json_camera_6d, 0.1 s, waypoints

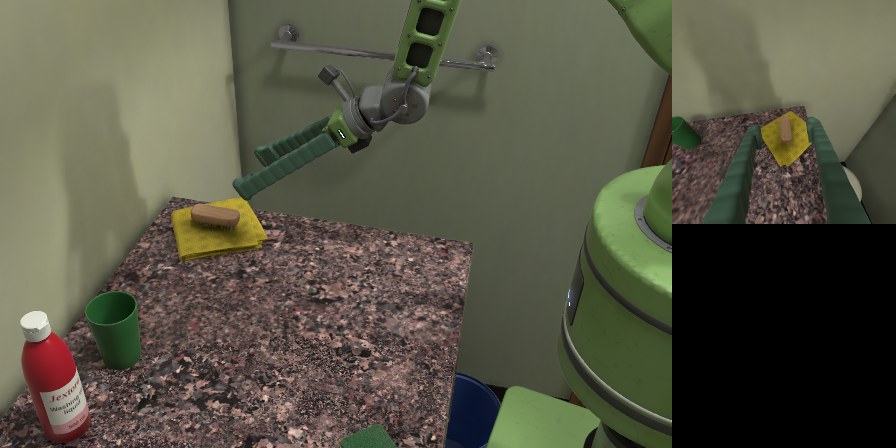R -142 -95 1291, -79 35 50, 24 -57 78, 92. Camera 841, 1 -81 -59
{"arm": {"position": [-0.142, -0.095, 1.291], "rotation": [-0.559, -0.743, -0.367, 0.243, -0.571, 0.784], "gripper": 0.092}}

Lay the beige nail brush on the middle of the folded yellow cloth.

{"done": true}
